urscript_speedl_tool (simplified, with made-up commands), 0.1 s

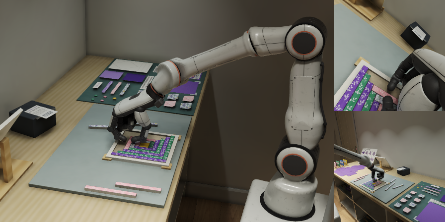R -86 754 1317, 1 100 0, -98 1 21, 5, tips 24 47 155, 26 82 157, 10 64 89, -15 61 80, -31 59 72. Base. Camera 782, 2 43 90, 100 -6 0

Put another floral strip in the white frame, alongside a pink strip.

speedl(in_tool([-0.010, 0.009, -0.046, 0.01, 0.00, 0.09]), a=5)
rq_move(228)
set_thumb([-0.001, -0.002, -0.010])
set_index([-0.002, 0.008, -0.010])
set_middle([0.000, -0.023, 0.034])
set_ring([0.000, 0.000, 0.000])
set_little([0.008, -0.012, 0.022])
set_base([0.000, 0.000, 0.00])
